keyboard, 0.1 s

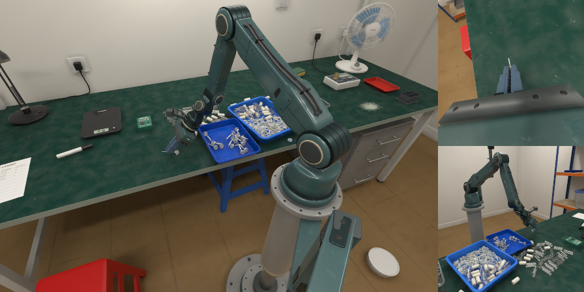R -194 582 639, -63 75 -20, -29 1 96, 3. Camera 624, 0 66 75, 100 0 0

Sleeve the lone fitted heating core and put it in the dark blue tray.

> d6 r12 w6 e3 l1 x3
